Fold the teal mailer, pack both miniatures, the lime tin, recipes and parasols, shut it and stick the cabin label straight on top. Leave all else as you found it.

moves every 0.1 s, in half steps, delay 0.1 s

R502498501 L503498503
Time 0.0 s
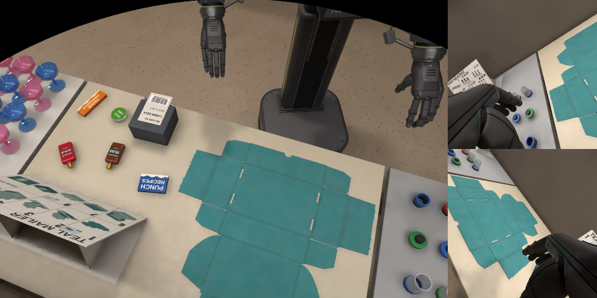C561 R495671417500600500504500400081t513490603i518589604m503589605r489590602l476588586e475661504 L603659367501600500496500600081t513510603i518411604m503410605r489410602l476412586e671620423

B503499496
B512496485
L500500500 B525491471
B537487457
B545483447
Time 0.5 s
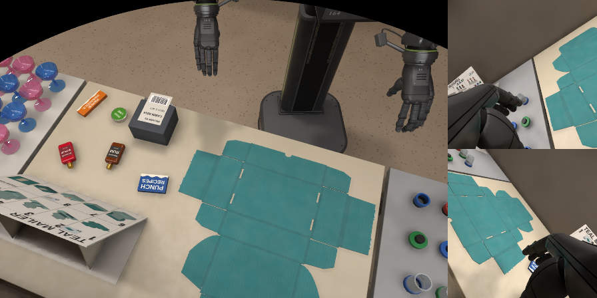C561 R486671417500600500497500400081t513490603i518589604m503589605r489590602l476588586e472661504 L590659359501600500504500600081t513510603i518411604m503410605r489410602l476412586e662620409

B551481439
B554479435
B554479435
B550481440
B544484447
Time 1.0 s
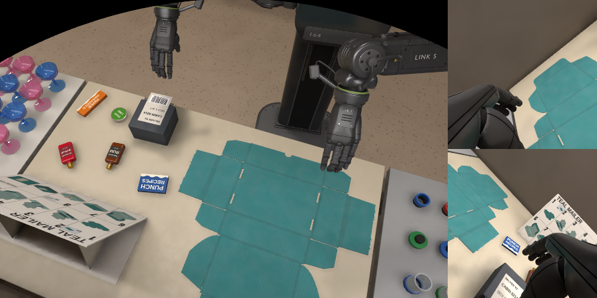C561 R454672417501600500472500404081t513490603i518589604m503589605r489590602l476588586e465661507 L541660336501600500528500596081t513510603i518411604m503410605r489410602l476412586e627620371

R506496507 B535487458
B524491471
B511496486
hold
hold
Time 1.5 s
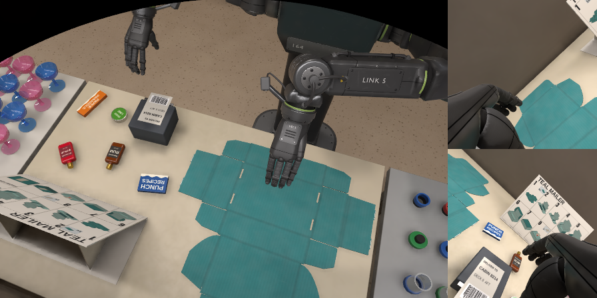C561 R446672420501600500466500406081t513490603i518589604m503589605r489590602l476588586e462661509 L526659333501600500535500594081t513510603i518411604m503410605r489410602l476412586e612620358

hold
hold
hold
hold
hold
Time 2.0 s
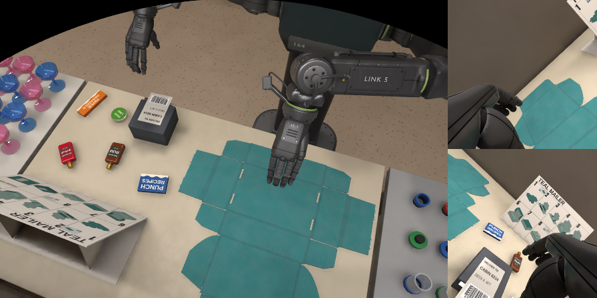C561 R446672420501600500466500406081t513490603i518589604m503589605r489590602l476588586e462661508 L527660333501600500535500594081t513510603i518411604m503410605r489410602l476412586e611620358

hold
hold
hold
hold
hold
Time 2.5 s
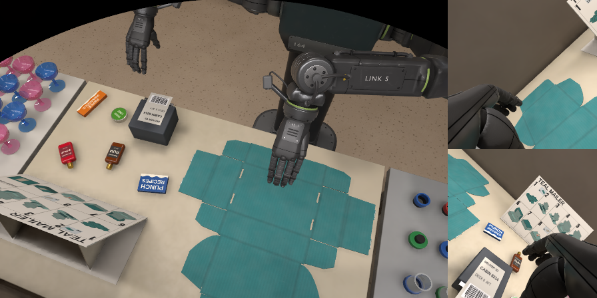C561 R446671420501600500466500406081t513490603i518589604m503589605r489590602l476588586e462661508 L527659333501600500535500594081t513510603i518411604m503410605r489410602l476412586e611620358

R506502498500498500500
R510506493498494499500e498506494
R516514485497488497500e495514489
R520518477497482497500e492520486
R526526469494478495500e490524482
R532528461494474495500e488528472
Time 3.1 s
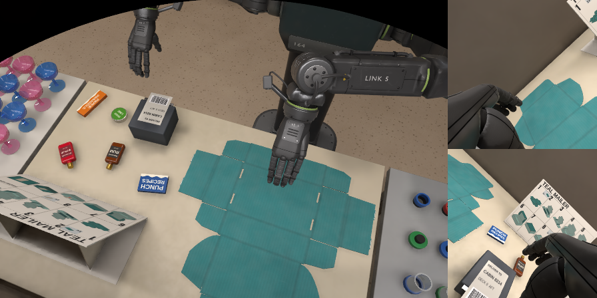C561 R448674417502600499472500404081t513490603i518589604m503589605r489590602l476588586e461663506 L527659333501600500535500594081t513510603i518411604m503410605r489410602l476412586e611621358

R541532454492468494500e488530472
R550532450490464495500e487532462
R556534443489460497500e485532458
R563532439489456497500e482530455
R570532435487452500500e481526449
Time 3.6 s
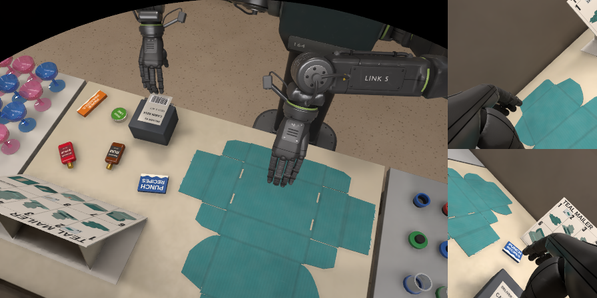C561 R457681407506600494496495400081t513490603i518589604m503590605r489590602l476588586e458670499 L527659333501600500535500594081t513510603i518411604m503410605r489410602l476412586e611620358

R577530435485450500500e481524445
R583528435486448502500e480520441
R586526439484448503500e482514439
R587524442485448505500e481508443
R587524449483448507500e483502443
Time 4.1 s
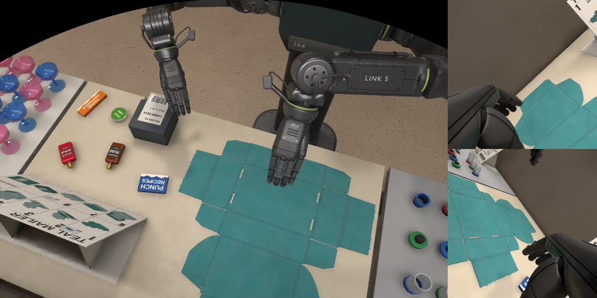C561 R472687393508599488531486406081t513490603i518589604m503590605r489590602l476588586e453673487 L527659333501600500535500594081t513510603i518411604m503410605r489410602l476412586e611620358

R585522456484450509500e483496444
R578522462484452511500e484492448
R572522468484454511500e486490454
R563522475487458512500e487482456
R557524481487460512500e488476462
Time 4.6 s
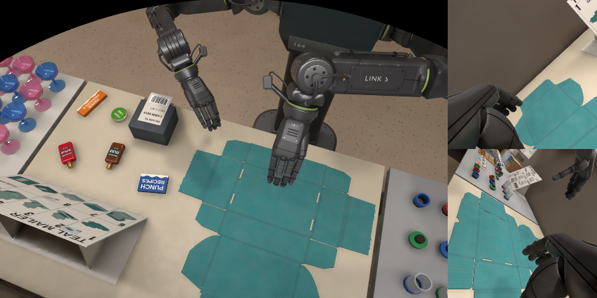C561 R488692384506598481562481424081t513490603i518589604m503590605r489590602l476588586e450670477 L527659333501600500535500594081t513510603i518411604m503410605r489410602l476412586e611620358

R548524487489464512500e489474470
R539524492489468512500e491472476
R530522497491474511500e492474481
R523522499491478511500e495474483
R519520501493480511500e495478485
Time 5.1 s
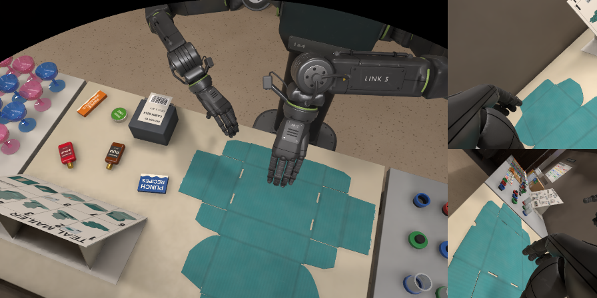C561 R497698381502597475581483443081t513490603i518589604m503590605r489590602l476588586e448665472 L527659333501600500535500594081t513510603i518411604m503410605r489410602l476412586e611620358

R515518502494482508500e496478487
R509514503496486507500e497484490
R506512505496490507500e498486494
R505510503495492506500e499492496
R505508503e499490496
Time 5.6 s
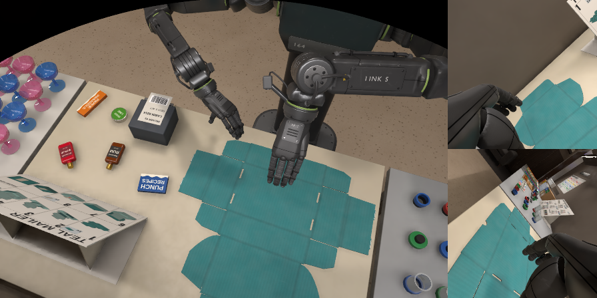C561 R498701381500596472586486452081t513490603i518589604m503590605r489590602l476588586e448661471 L527659333501600500535500594081t513510603i518411604m503410605r489410602l476412586e611620358

R505504503499496502500e499494496
Re499500498
hold
hold
hold
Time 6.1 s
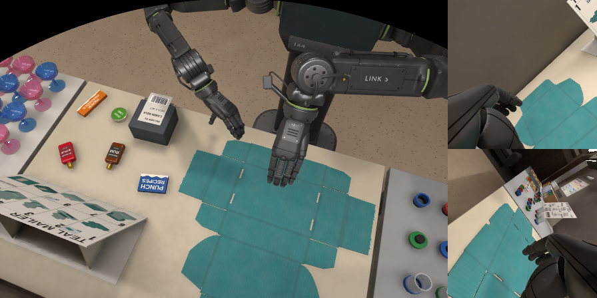C561 R499702382499596471588487454081t513490603i518589604m503590605r489590602l476588586e447661471 L527659333501600500535500594081t513510603i518411604m503410605r489410602l476412586e611620358

hold
hold
hold
hold
R505498503
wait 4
Li499500500m500507500r500502500
Li497500500m500525495r500521501l501508504
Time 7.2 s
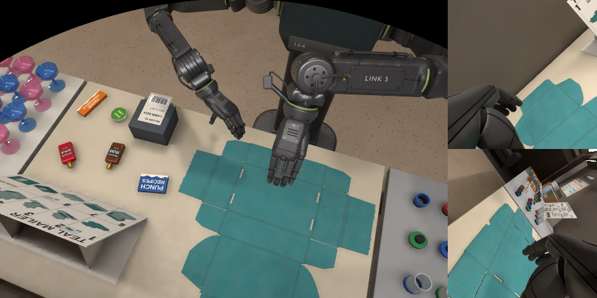C561 R499702382499596471588487454081t513490603i518589604m503590605r489590602l476588586e447661471 L527659333501600500535500594081t513510603i518411604m503412605r489410602l476412586e611620358

Li496500500m501545478r501546487l503534504
Li496500500m502544461r502551465l506553487
Lm501528463r502535454l505545465
Lm500510478r501513466l503523463
Lm501502492r501502488l500503477
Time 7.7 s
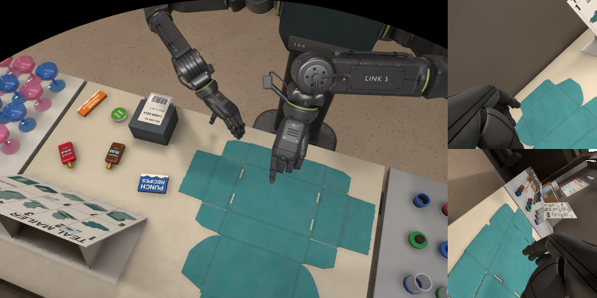C561 R499702382499596471588487454081t513490603i518589604m503590605r489590602l476588586e447661471 L527659333501600500535500594060t513511603i513412604m505463565r491466560l482468560e611620358

Lr500500498l500500493
Lr500500498
Ri499500500m500493500r500498500 Lm500500499l501500497
Ri497500500m500475495r500479500l501492504 Ll501500498
Ri496500500m501455478r501453487l503466504
Ri496500500m502456461r502449465l506447487 Ll500500499
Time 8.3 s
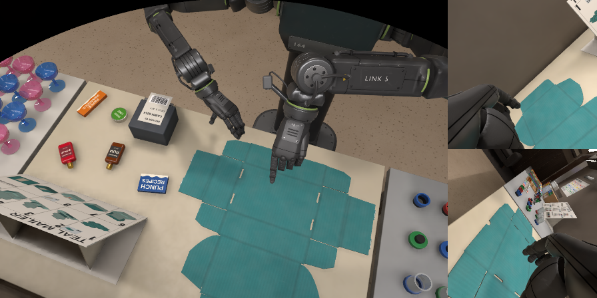C561 R499702382499596471588487454079t513490603i516589604m503574603r489578603l477584588e447661471 L527659333501600500535500594060t513511603i513412604m505463562r492467556l482467551e611620358

Rm501472463r502466454l505455465
Rm501490478r501489468l503477462
Rm501498492r501499485l500497475
Rl500500493
R502506501t500503501i500497501r500499497l500500496 L507504502498504501500t500497501i500503501
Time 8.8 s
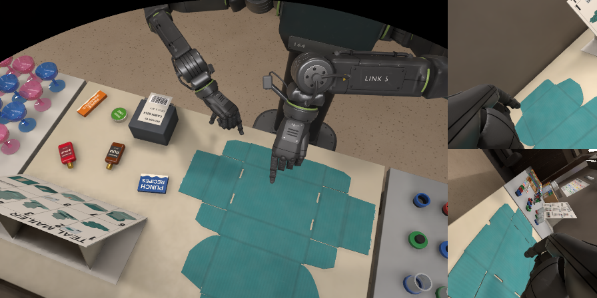C561 R499702382499596471588487454060t513489603i513588604m505536563r492534558l482533552e447661471 L527659333501600500535500594060t513511603i513412604m505463562r492467556l482467550e611620358

R506534505498494501500t500508501i500492499 L525524507496516499500t500492501i500508498e535498498
R507566508496490501500t500511497i500488493 L546546513492532500500t500489497i500512493e564512489
R509588510494488502500t500511493i500488489 L560564519490542501500t500489493i500512489
R509598510495486504500t500511487i500490487 L567570522490546501500t500489488i500510488
R510600512495486504500t500511488i500491492 L567574522489548499500t500489489i500509493
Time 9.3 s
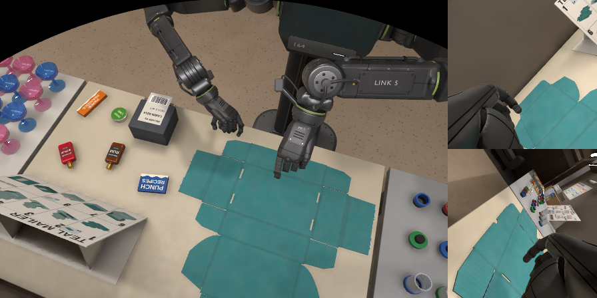C561 R500712383500595469590486458040t513502600i513573597m506536563r492533555l482532550e448664471 L533667334500600495550505586040t513498600i513427597m505463562r492467556l482467550e624623356

R508594512495486504500t500506493i500496496 L566572524489548499500t500494493i500504496
R505566509t499504497i500497499 L566574526489548499500t500496496i500503499
Ri500498500 L568572525489548499500t500498499
R503510503t500504499i501495499m500500498r500500499l501501499 L570574525489548499500t500497499
Rt501502500i500499500m500500499r500501500l501500500 L570574525491550498500t500496499i500502499r500500499l500500499
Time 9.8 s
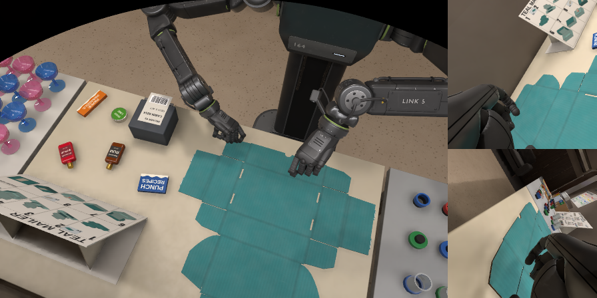C561 R501727384501594466593486465027t513511591i513565591m506536563r492533555l482532550e449668470 L546682338498599486576511564027t513489591i513434591m505463562r492467556l482467550e643634355

Ri500501500r500500501 L570574525490548501500t500499500i500501500e589546523
Rr500500501l500500501 L570572525490548501500i500499500
L571574527490548501500i500499500
L571574527489548499500r500500501
L571574527489548499500
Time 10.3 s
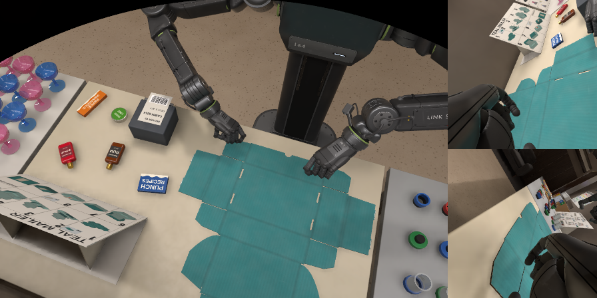C561 R501727384501594466593486465025t514513591i513565591m506536562r492534556l482533550e449668470 L560697343492598480593514533025t513487591i513434591m505464562r492467555l482467550e661643361

L571574527489548499500
L573574526490548501500
L575574526490548501500
L575574526487548500500e553522543
L575576526487546500500e546532542
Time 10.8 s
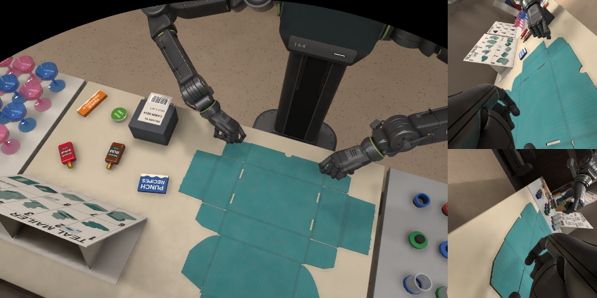C561 R501727384501594466593486465025t514513591i513565591m506536562r492534556l482533550e449668470 L575713348485596477599515498025t513487591i513434591m505464562r492467556l482467550e674648370

L576576525487546500500e544540543
L571570522487544500500
L551548516492532500500
hold
hold
